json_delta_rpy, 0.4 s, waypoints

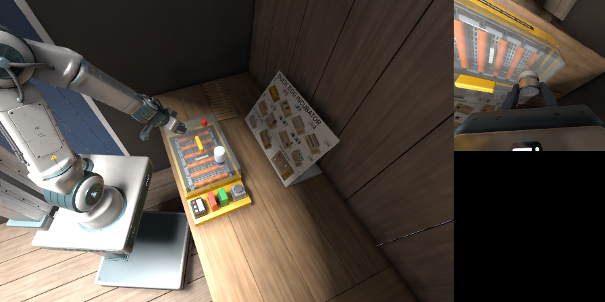R 281 335 185, 28 41 -87, -82 57 0, 42. Base. Camera 503 -237 881, -2 55 -83, 100 5 0

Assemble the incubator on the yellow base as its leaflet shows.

{"arm": {"position": {"x": 0.0, "y": 0.0, "z": -6.0}, "rotation": {"roll": -0.1, "pitch": 0.0, "yaw": -0.2}, "grip": 0.30}, "base": {"forward": -0.1, "left": 0.0, "turn_left": 0.0}}
